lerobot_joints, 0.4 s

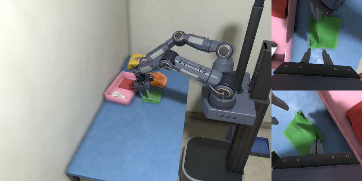R joints 16 83 31 53 -42 66 -35, 579 -121 24, -21 25 -95, 77 -55 -32, 2. L joints -12 78 3 55 -16 59 -63, 574 3 72, -15 -12 -98, -99 -4 15, 39. Torso joints 591. Base. Camera 223 1352 1159, 24 -76 -60, -96 -27 -3
{"right_j1.pos": 15.9, "right_j2.pos": 82.7, "right_j3.pos": 31.2, "right_j4.pos": 53.1, "right_j5.pos": -42.1, "right_j6.pos": 65.7, "right_j7.pos": -35.3, "right_grip.pos": 2, "left_j1.pos": -11.9, "left_j2.pos": 78.0, "left_j3.pos": 3.3, "left_j4.pos": 55.1, "left_j5.pos": -16.3, "left_j6.pos": 59.2, "left_j7.pos": -63.1, "left_grip.pos": 36, "t1.pos": 591.0, "forward.pos": 0.0, "left.pos": 0.0, "turn_left.pos": 0.0}

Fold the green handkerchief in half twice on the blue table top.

{"right_j1.pos": 15.7, "right_j2.pos": 81.8, "right_j3.pos": 31.3, "right_j4.pos": 52.4, "right_j5.pos": -41.9, "right_j6.pos": 66.5, "right_j7.pos": -35.8, "right_grip.pos": 29, "left_j1.pos": -11.9, "left_j2.pos": 78.0, "left_j3.pos": 3.3, "left_j4.pos": 55.1, "left_j5.pos": -16.3, "left_j6.pos": 59.2, "left_j7.pos": -63.1, "left_grip.pos": 36, "t1.pos": 591.1, "forward.pos": 0.0, "left.pos": 0.0, "turn_left.pos": 0.0}
